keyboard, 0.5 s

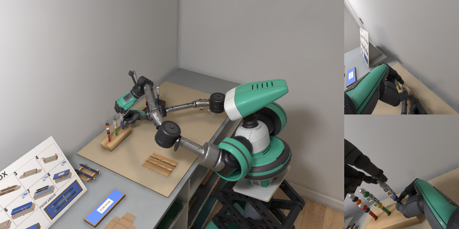R -263 1014 1318, -71 36 -60, -65 -1 76, 0, tips 16 36 124, 17 56 126, 7 45 63, -10 43 56, -22 42 51. L -266 918 1312, -25 91 32, 79 -1 62, 10, tips 15 -30 124, 15 -64 125, 7 -44 67, -10 -41 59, -22 -41 53. Base. Camera 1092, 0 58 81, 100 -1 0

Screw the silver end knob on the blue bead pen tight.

L> d1 q9 x1 index 0 1 0 middle -1 -1 1 ring 0 -1 4 little 0 1 3
